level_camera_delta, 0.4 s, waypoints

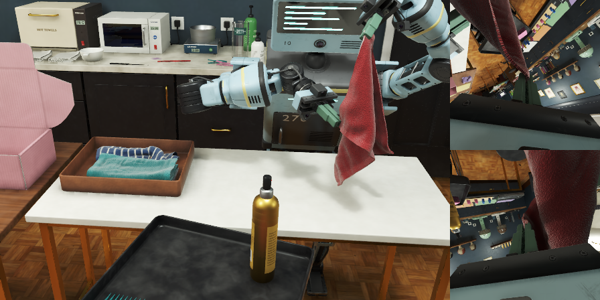R 290 421 1069, 44 30 -85, 89 1 46, 3. L 339 200 1069, -48 47 -74, 34 -68 -65, 3. Base. Camera 1477, 0 43 90, 100 -1 0

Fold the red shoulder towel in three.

R488494502499499506501 L501500500503503502501 B500500500
